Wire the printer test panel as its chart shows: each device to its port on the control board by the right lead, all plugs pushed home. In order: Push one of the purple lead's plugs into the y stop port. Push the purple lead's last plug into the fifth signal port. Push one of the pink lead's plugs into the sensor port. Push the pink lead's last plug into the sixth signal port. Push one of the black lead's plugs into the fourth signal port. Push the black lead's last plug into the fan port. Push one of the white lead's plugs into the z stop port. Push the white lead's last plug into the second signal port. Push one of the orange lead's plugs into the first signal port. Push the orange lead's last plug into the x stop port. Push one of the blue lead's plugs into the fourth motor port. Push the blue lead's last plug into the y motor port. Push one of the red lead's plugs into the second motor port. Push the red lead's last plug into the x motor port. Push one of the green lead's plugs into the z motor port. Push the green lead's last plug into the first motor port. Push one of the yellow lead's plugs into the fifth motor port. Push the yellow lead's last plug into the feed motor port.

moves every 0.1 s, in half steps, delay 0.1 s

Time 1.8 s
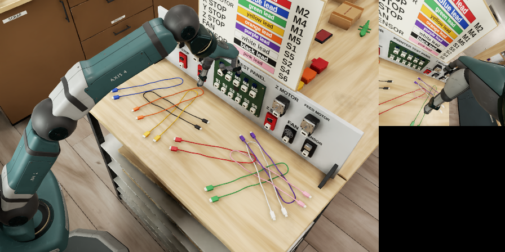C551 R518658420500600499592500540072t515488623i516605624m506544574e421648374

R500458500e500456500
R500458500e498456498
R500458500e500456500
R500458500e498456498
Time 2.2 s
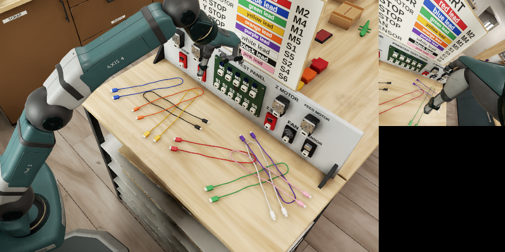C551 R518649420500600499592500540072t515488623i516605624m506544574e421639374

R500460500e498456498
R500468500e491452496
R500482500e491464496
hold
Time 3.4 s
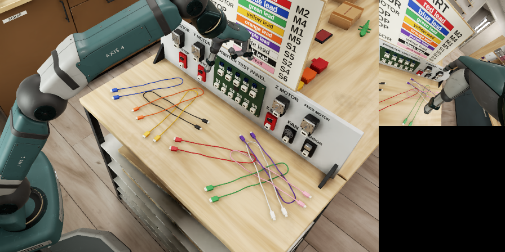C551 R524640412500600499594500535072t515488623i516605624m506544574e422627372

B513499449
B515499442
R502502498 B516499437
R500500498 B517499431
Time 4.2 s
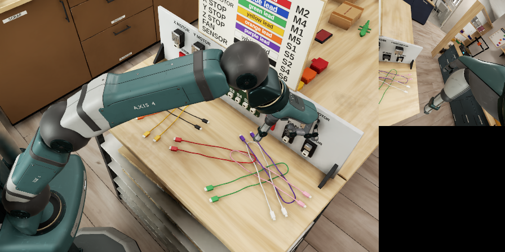C551 R548640356500600499600500501072t515488623i516605624m506544574e439627352

B522498417
R500500498 B522498416
B522498415
B521498417
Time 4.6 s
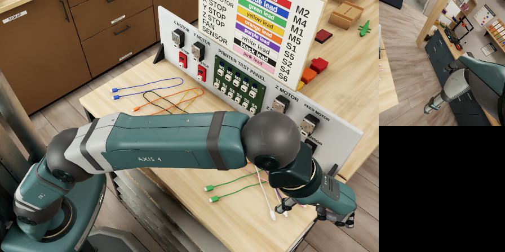C551 R553641308500600499596500473072t515488623i516605624m506544574e446627336

B521498420
B520498423
B518498427
B517498432
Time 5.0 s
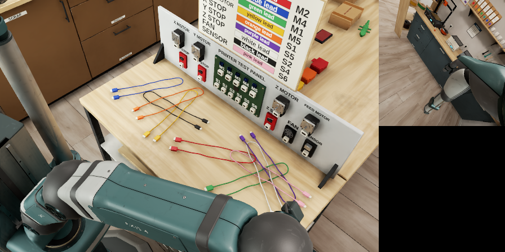C551 R547640272500600499589500454072t515488623i516605624m506544574e449627319

B516499438
B514499445
R500500502 B512499451
B511499458
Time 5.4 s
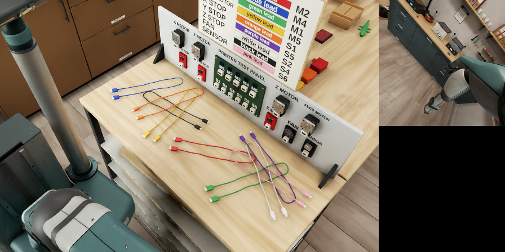C551 R535641238499600499578500437072t515488623i516605624m506544574e449627306

B509499466
B506499474
B504499483
R501498504
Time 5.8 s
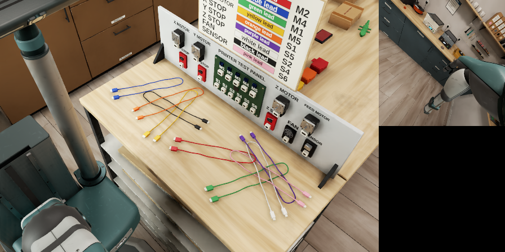C551 R528641225499600500572500430072t515488623i516605624m506544574e448627299

B495499498
B482499500
R495496503 B467500497
B455500493
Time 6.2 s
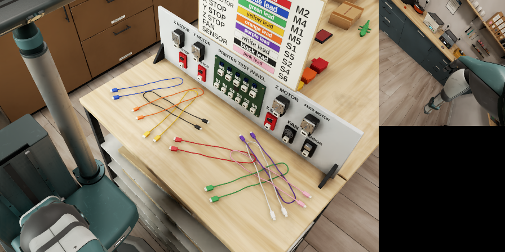C551 R525641228499600500572500430072t515488623i516605624m506544574e446628300

B445500494
B440500496
B438500495
B440501496
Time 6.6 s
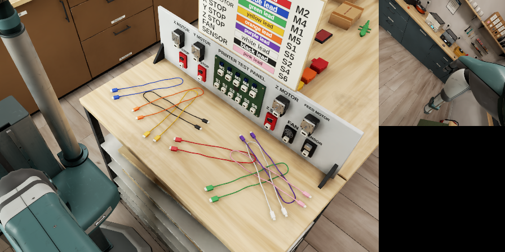C551 R510640241500600500571500430072t515488623i516605624m506544574e430627315

B446501496
B456501498
B468501499
B483501499
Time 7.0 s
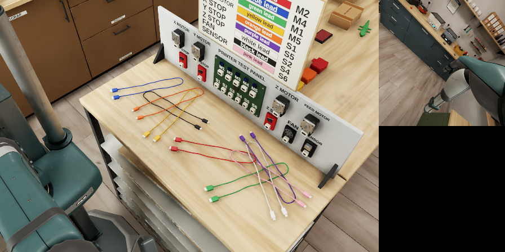C551 R491640258500600499571500429072t515488623i516605624m506544574e413627331

hold
hold
hold
hold
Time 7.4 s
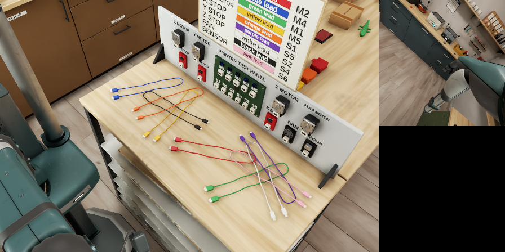C551 R489641258500600500571500429072t515488623i516605624m506544574e410627334

hold
hold
hold
hold
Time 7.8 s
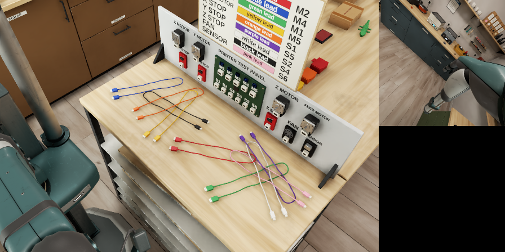C551 R489640259500600500571500429072t515488623i516605624m506544574e410627334

R500500500
hold
R502502502t500507501i500488501 B500500500
R513506512500498498500t500512501i500483501
R530512526501496496500t500513501i500485501
R553522544501496494500t500513500i500487500
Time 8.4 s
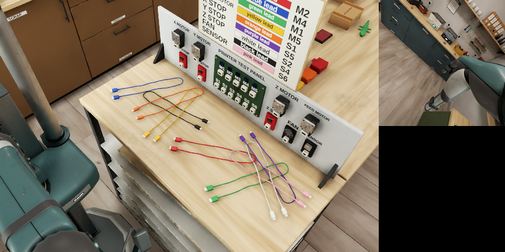C551 R490641260500600499571499430060t515494624i516595625m506544574e410627334

R572532560502494491500t500512500i500486500
R595542578504490489500t500513500i500488500
R610548591503490487500t500513500i500488500
R617552597505490485500t500511500i500489500
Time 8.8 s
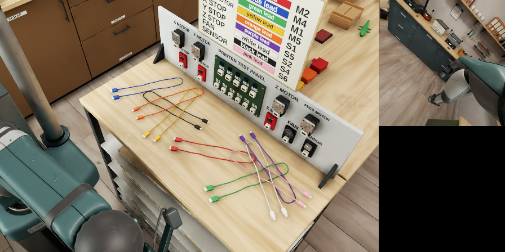C551 R505647271506600501574497433037t515509624i516578625m506544574e412626339

R615552604505490485500t500510500i500496500
R603552617507488484500t500509500i500495500
R591552628507488484500t500501499i500496499
R581550636509488484500t501512497i502483496m500500498
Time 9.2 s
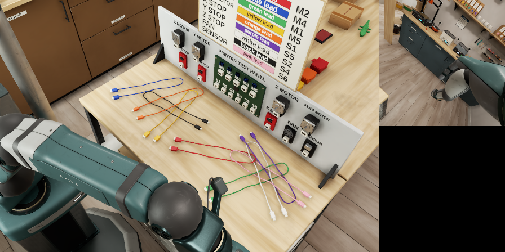C551 R528658293515599506579491439020t515522624i516570625m506544574e418626346

R573550640509488486500t500503499i500497499m501500500
R569552640512488487500t501516497i501488497m500500498
R566552643512488487500t499498501i498508502m500500501
R557552647512488487500t500506499i500494499m500500499
